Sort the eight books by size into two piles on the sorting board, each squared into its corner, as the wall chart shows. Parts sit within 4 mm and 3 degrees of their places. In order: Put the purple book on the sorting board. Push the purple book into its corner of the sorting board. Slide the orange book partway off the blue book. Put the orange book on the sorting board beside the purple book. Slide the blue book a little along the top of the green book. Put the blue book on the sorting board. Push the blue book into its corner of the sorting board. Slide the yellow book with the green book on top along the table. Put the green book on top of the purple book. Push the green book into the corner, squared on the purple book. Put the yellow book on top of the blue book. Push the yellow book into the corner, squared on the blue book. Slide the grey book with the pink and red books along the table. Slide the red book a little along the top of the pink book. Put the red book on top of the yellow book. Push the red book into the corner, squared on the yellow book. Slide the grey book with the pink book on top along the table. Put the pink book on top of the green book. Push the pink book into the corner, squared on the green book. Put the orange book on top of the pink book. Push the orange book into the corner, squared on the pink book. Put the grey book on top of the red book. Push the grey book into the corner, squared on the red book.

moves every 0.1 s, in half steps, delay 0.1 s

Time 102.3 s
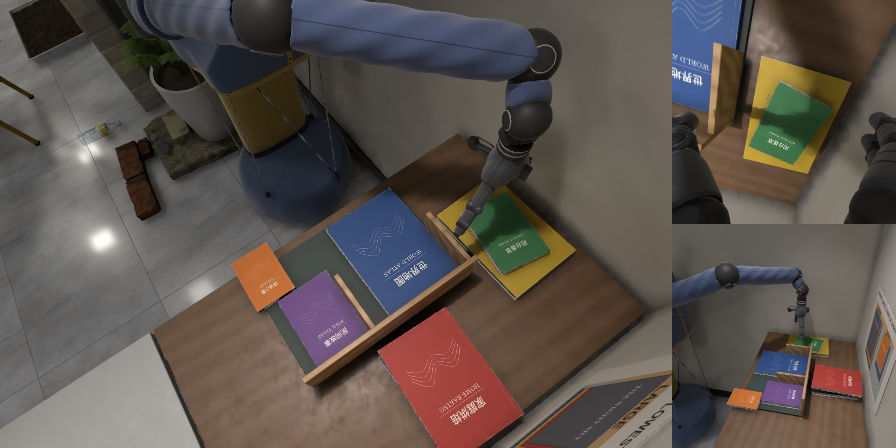C564 R566716364497600498570504571152t500385660i515614663m485613663e463613400

R527518499503522497500e531526523
R516522500501514498500e520526511
R506514502499506498500
R501506502
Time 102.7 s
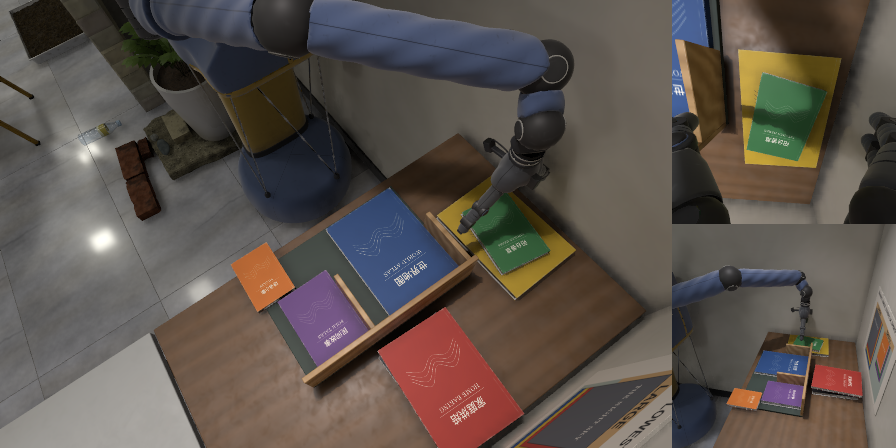C564 R572720363499600500582500558152t500385660i515614663m485613663e468619403

hold
hold
hold
R502514499
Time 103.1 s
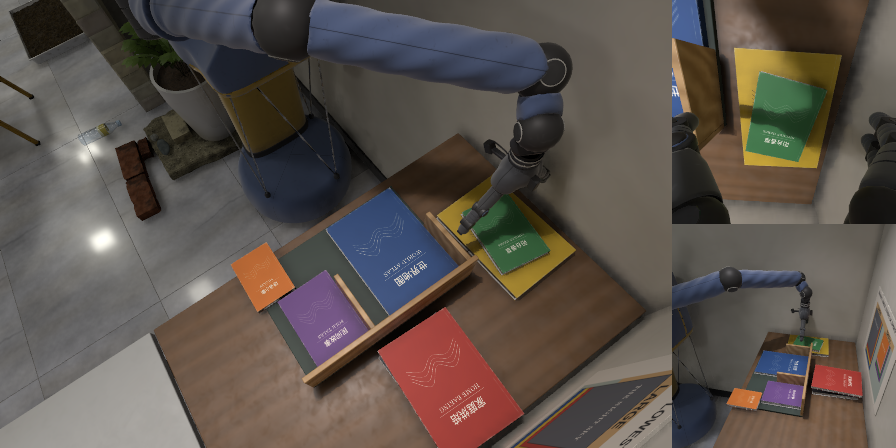C564 R573721363500600500582500558152t500385660i515614663m485613663e468619402

R508532494
R513558489500502500500
R516574486
R511570488
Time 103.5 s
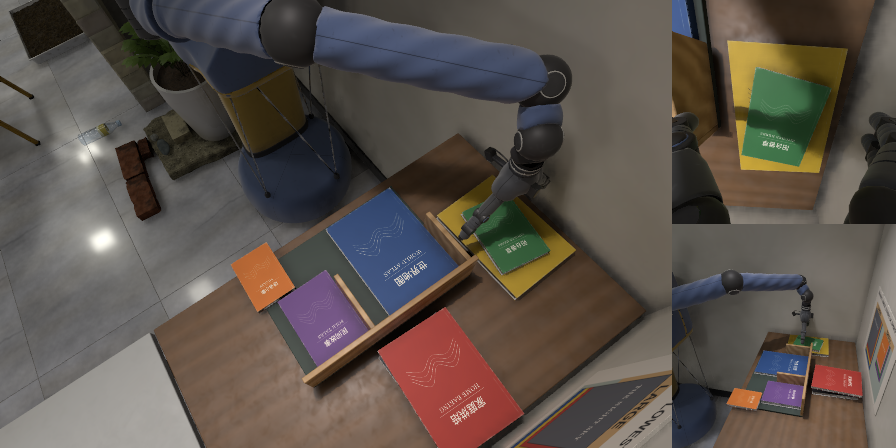C564 R575730361500600500582500557152t500385660i515614663m485613663e473629403

R505556495
R500542500
R497538503
R498532501
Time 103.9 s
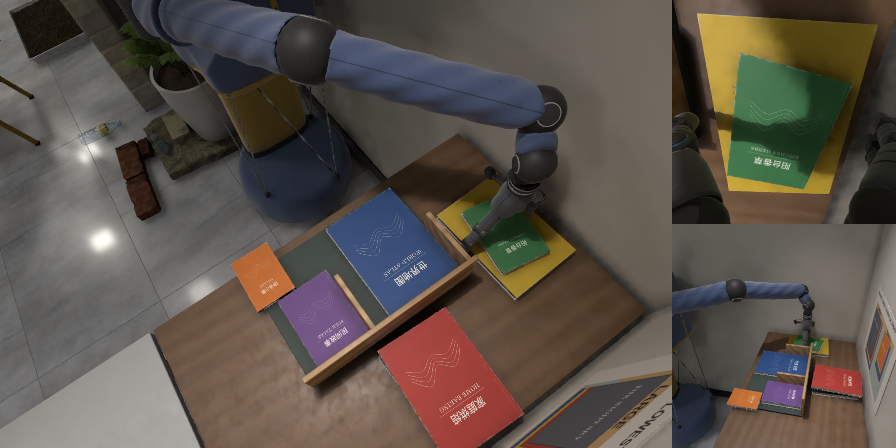C564 R576743359500600500582500557152t500385660i515614663m485613663e474636402

R499528502
R499516504
hold
R498496501
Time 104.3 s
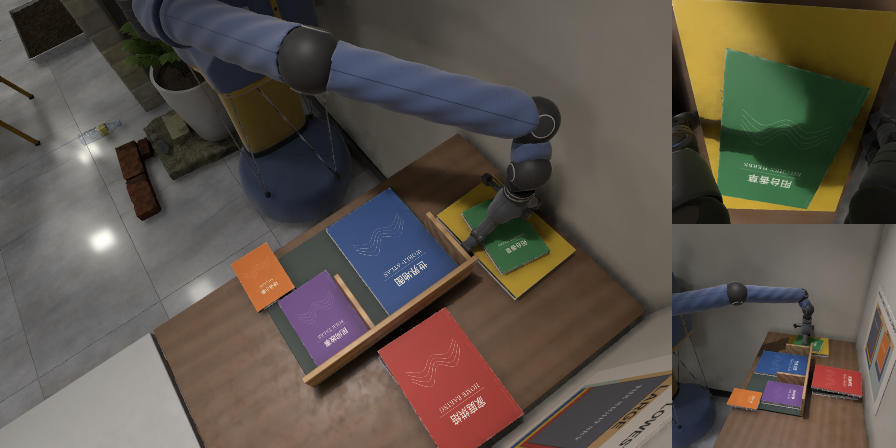C564 R576748359500600500582500557152t500385660i515614663m485613663e474638401

Rt500505504i500496502m500495503
Rt500513510i500488508m500488509
Rm500488509
Rt500504503i500496503m500497503
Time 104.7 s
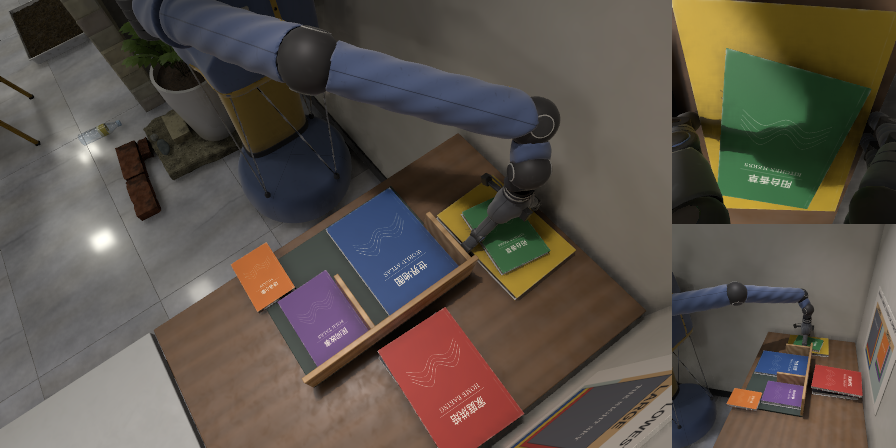C564 R576748359500600500582500557152t500391665i515608667m485608667e474638401

Rt500506502i500497501m500496501
Rt500514506i500490504m500489504
R497498505t500522510i500484507m500483507
R490498516i500484507
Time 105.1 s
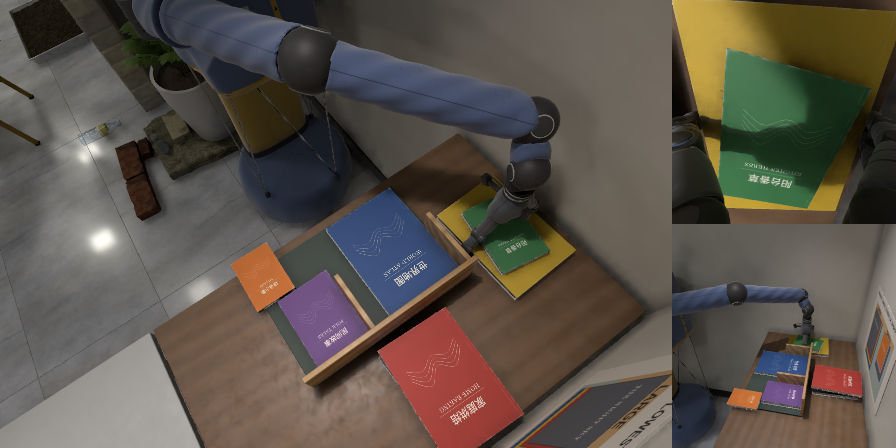C564 R576748359500600500582500557152t500392666i515606667m485607667e474638401

R479500532m500484508
R467498553
R455500569e455470459
R451500576500502500500i500485507m500484507e452470461
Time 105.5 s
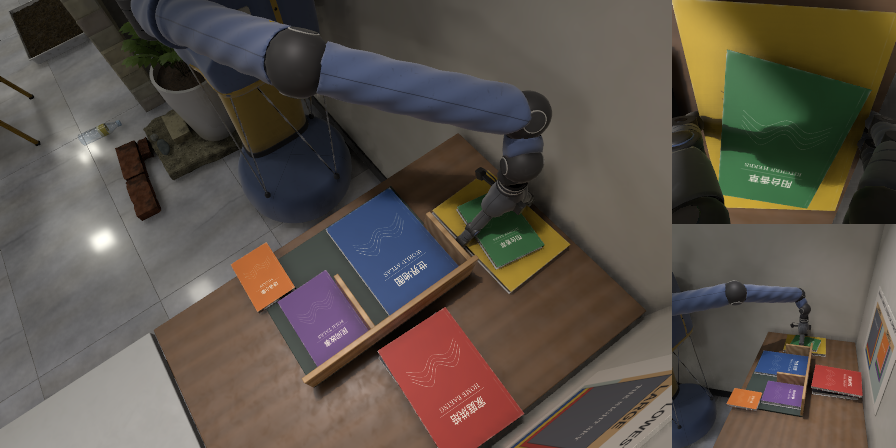C564 R571748367500600499582500557152t500393666i515606667m485606667e465632393

R451498578
R453500577
R453500575
R453498577502502501500e471490478
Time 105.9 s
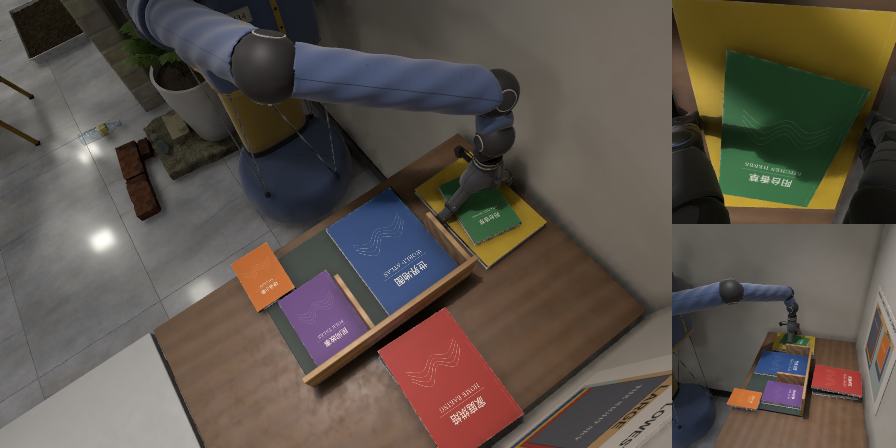C564 R561748383501600499583500556152t500393666i515605667m485606667e455627385

R453500577
R453500577
R454500571
R464500559
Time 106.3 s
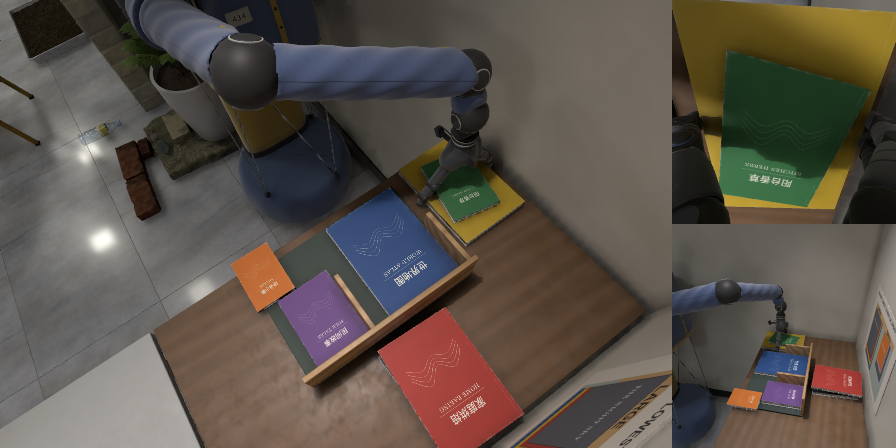C564 R552748397501600499583500555152t500393666i515605667m485606667e450624382

R475500541503502503500t500515508i500489506m500488506e495500497
R488500524t500505503i500496502m500496502
R497500510502500501500t500499499i500501499m500501499
Rt500499499i500501499
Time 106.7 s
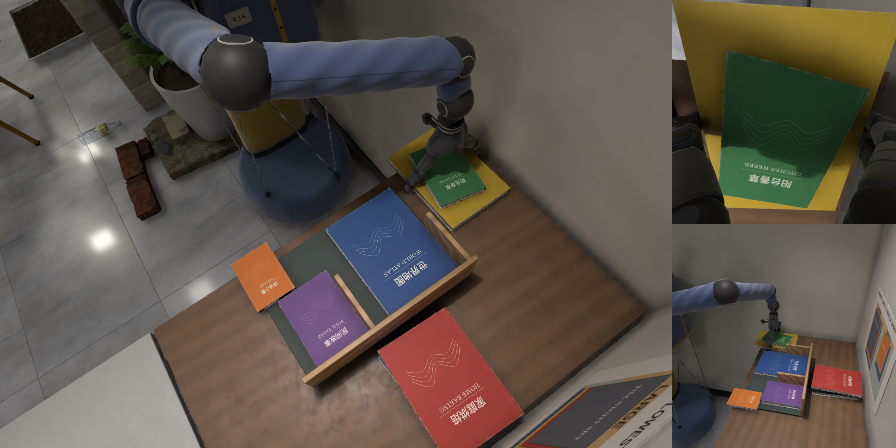C564 R547748405500600500584500554152t500392666i515606667m485606667e447623381

Ri500501499m500501499
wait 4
R501498502
Rt500502501
R501498502
hold
hold
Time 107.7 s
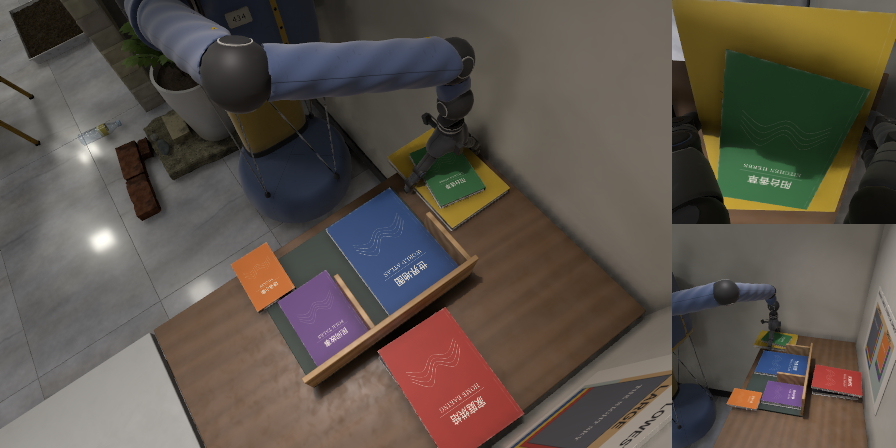C564 R547748405500600500584500555152t500391664i515607666m485608666e447624381

R501480502t500502501
R501460502498498499500
R501442502498488499500t500502501
R501434502499474502500t500500501i500499502m500499502
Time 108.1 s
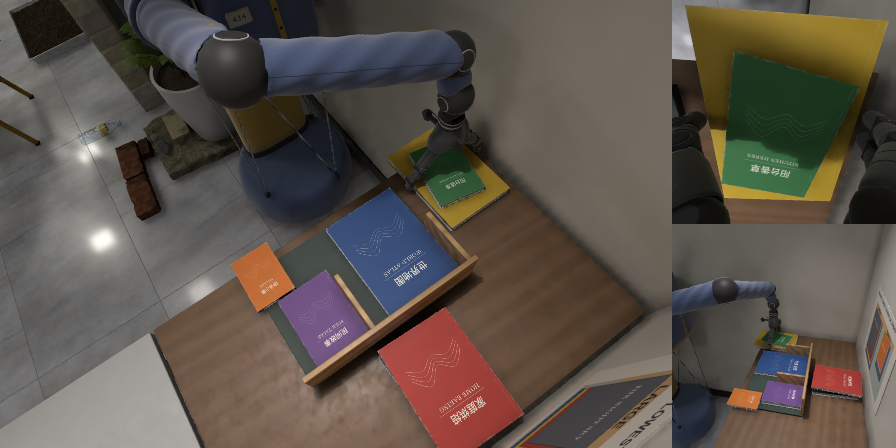C564 R547741405501600500582500558152t500392665i515607666m485608666e446619381

R502448499499452502500t500506506i500492507m500492507e499454520
R503470497500430500500t500507506i500491507m500491507e503458521
R503482497500420500500t500510507i500488508m500488508
R501484496499418502500t500512507i500488507m500488507
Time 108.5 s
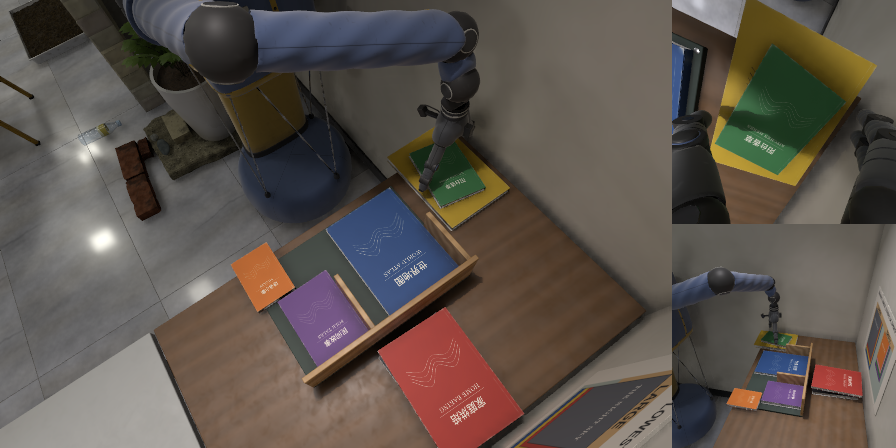C564 R547733405500600500553500585152t500397670i515601672m485601672e445611385

R501482496498420501500t500510506i500489506m500489506
R502482499500420500500t500509504i500489503m500489503e504464526
R502480499500420500500t500508502i500491502m500490502e503462528
R503482497498420499500i500495500m500494500e505464528
